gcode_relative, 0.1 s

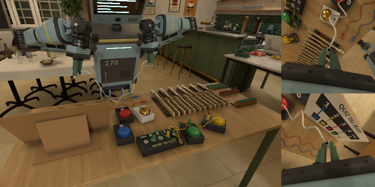R 459 -269 342, 18 -25 -95, 79 -54 29, 12. L 354 151 333, 8 14 -99, -93 -34 -12, 13. Base. Camera 1207 -208 602, -84 29 -47, 32 95 2

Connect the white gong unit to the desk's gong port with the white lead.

T1 G91 G1 X14.0 Y24.3 Z4.3 A2.3 B-1.7 C-1.9 S0.0
T2 G91 G1 X7.4 Y0.5 Z4.4 A-2.5 B-1.4 C0.9 S0.0
